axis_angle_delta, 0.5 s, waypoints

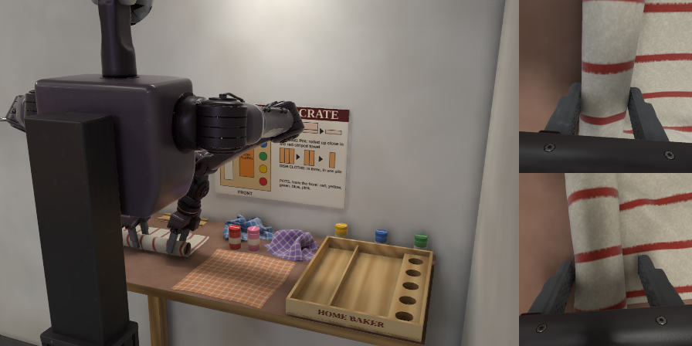R 393 95 32, -1 35 -94, 100 -1 -1, 63. L 388 221 30, 21 0 -98, 98 -1 21, 44. Base. Camera -828 -661 672, 89 35 -28, 37 -93 0

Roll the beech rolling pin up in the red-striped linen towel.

right position: 0.5 0.0 -0.1; rotation: -0.45 -0.89 0.12 0.4
left position: 0.8 0.1 0.0; rotation: 0.01 1.00 0.01 20.4; gripper: 4.0
base: 0.0 -0.1 0.0
